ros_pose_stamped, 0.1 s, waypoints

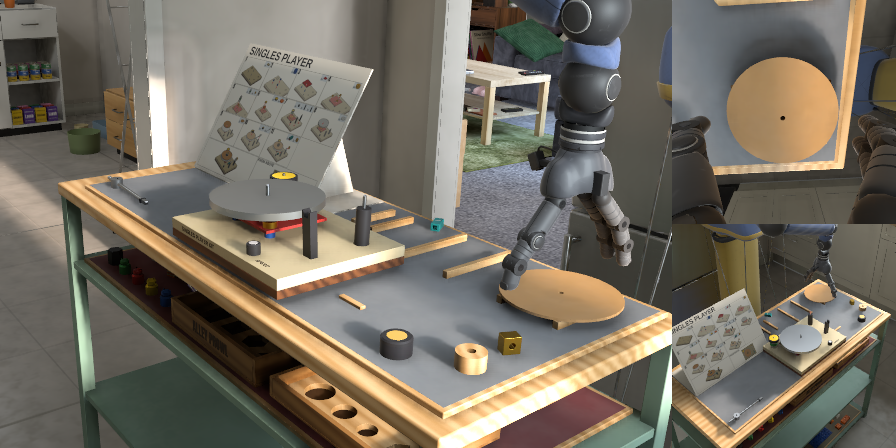R 582 -36 64, -1 -1 -100, -99 13 1, 152, tips 0 -105 168, 15 104 170, -15 104 170. Base. Camera 1515 590 500, -59 -73 -33, -78 62 3
pose: {position: {x: 0.5821, y: -0.0362, z: 0.0642}, orientation: {x: 0.659, y: -0.752, z: 0.000, w: 0.005}}
gripper: {position: 0.1523}
thumb: {thumb_x: 0.0000, thumb_y: -0.1050, thumb_z: 0.1681}
index: {index_x: 0.0152, index_y: 0.1041, index_z: 0.1696}
middle: {middle_x: -0.0152, middle_y: 0.1040, middle_z: 0.1696}
base: {forward: 0.0000, left: 0.0000, turn_left: 0.000}

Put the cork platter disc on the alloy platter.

pose: {position: {x: 0.5812, y: -0.0358, z: 0.0558}, orientation: {x: 0.659, y: -0.752, z: 0.001, w: 0.004}}
thumb: {thumb_x: 0.0000, thumb_y: -0.1050, thumb_z: 0.1682}
index: {index_x: 0.0152, index_y: 0.1036, index_z: 0.1699}
middle: {middle_x: -0.0152, middle_y: 0.1036, middle_z: 0.1699}
base: {forward: 0.0000, left: 0.0008, turn_left: 0.000}
